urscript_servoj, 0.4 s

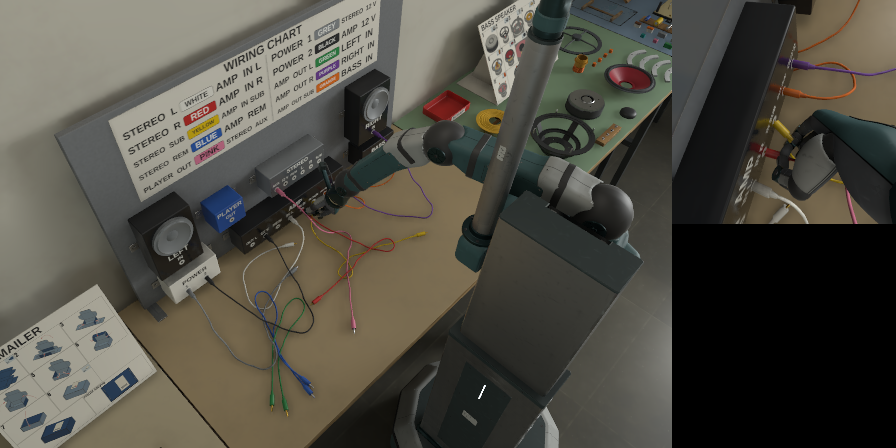R joints -103 81 63 11 126, -115 690 49, -62 55 -56, 66 -1 -75, 0, tips 17 40 107, 20 50 104, 7 45 63. Torso joints 803. Base. Camera -821 -156 1326, 45 46 -77, 71 -70 0
servoj([-1.7932, 1.4090, 1.0909, 0.1852, 2.2066])
rq_move(255)
set_thumb([0.017, 0.040, 0.107])
set_index([0.020, 0.050, 0.104])
set_middle([0.007, 0.045, 0.063])
set_torso([0.803])
set_base([0.000, 0.000, 0.0000])

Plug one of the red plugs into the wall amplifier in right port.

servoj([-1.8047, 1.4387, 1.0131, 0.2286, 2.2043])
set_thumb([0.021, 0.061, 0.091])
set_index([0.023, 0.037, 0.096])
set_base([0.000, 0.000, -0.0007])
